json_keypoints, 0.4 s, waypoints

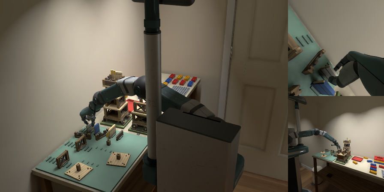R 207 764 64, 26 6 -96, -14 99 2, 9, tips 15 30 124, 15 64 126, 7 43 74. Base. Camera -818 -299 931, 75 50 -44, 55 -84 -3
{"arm": {"points": [175.6, 757.0, 179.4, 208.6, 749.9, 63.4, 204.6, 778.1, 64.0], "thumb": [15.2, 30.0, 124.3], "index": [15.3, 63.8, 125.5], "middle": [6.5, 43.3, 74.2]}, "base": [0.0, 0.0, 0.000]}

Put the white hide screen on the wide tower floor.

{"arm": {"points": [175.3, 757.1, 179.6, 207.9, 754.1, 63.7, 205.2, 773.9, 64.2], "thumb": [15.3, 37.6, 124.4], "index": [16.0, 54.8, 125.7], "middle": [5.7, 43.1, 73.8]}, "base": [0.1, 0.0, 0.000]}
